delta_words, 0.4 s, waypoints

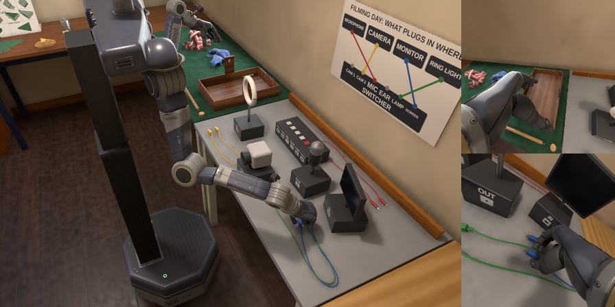R 239 978 728, -2 99 10, 98 0 22, 23, tips 15 28 125, 24 66 126, 7 65 126, -10 40 66, -21 39 60. L -95 650 1513, 36 91 -21, -51 0 -86, 96, tips 15 12 123, 21 -106 124, 4 -106 125, -13 -107 122, -28 -104 102. Base. Camera 1011, -1 67 75, 100 1 0

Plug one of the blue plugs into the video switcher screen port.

R down 4 away 2 cw 2 tipleft 1t500499500i500500500m500501500r500500500l500500500 L right 0 B500500500
